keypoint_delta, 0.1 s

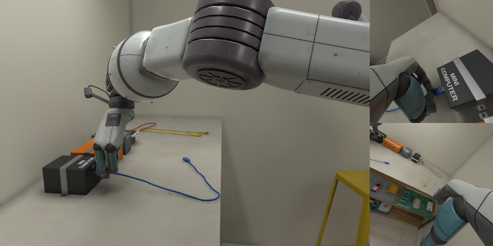R 481 63 1208, 0 100 0, -96 0 29, 119, tips 21 -14 152, 30 130 154, 6 130 155. L -189 299 729, -3 99 13, 0 -13 99, 0, tips 23 -48 133, 28 -66 136, 9 -56 80. Base. Camera 337, 0 22 98, 100 0 0

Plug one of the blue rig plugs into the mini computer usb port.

R499500500500501500500501500t500500500i500500500 L492500499499499506499500497t502493496i501508496m500500499 B500500500
